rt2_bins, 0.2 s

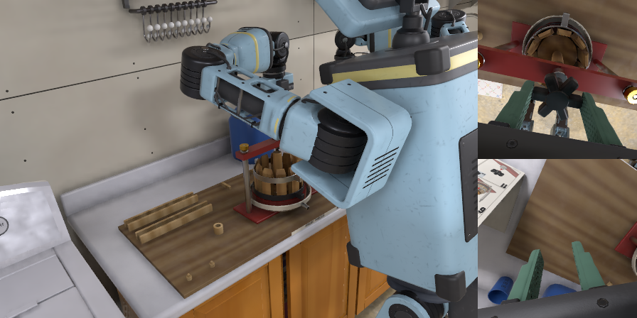R 469 -349 265, 0 1 -100, -66 75 1, 37. L 426 24 303, 0 0 -100, 0 -100 0, 57. Base. Camera -395 777 679, 73 -54 -42, -62 -78 -8

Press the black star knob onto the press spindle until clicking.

0 128 128 128 128 128 128 170 129 127 125 128 128 128 146 128 128 128
